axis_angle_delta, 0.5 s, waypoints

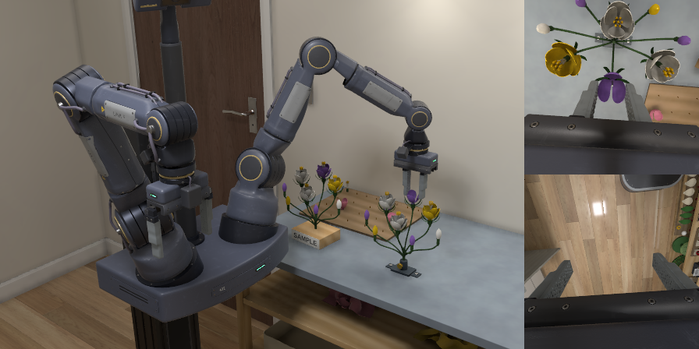R 359 -337 415, 0 0 -100, 0 100 0, 110. L 369 495 230, 0 0 -100, -100 -1 0, 36. Base. Camera 1239 -1063 973, -63 68 -36, 74 67 -4

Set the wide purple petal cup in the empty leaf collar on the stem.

right position: 0.0 0.0 0.0; rotation: 0.17 -0.99 -0.01 0.1
left position: 0.0 0.0 -0.1; gripper: 5.3
base: 0.0 0.0 0.0
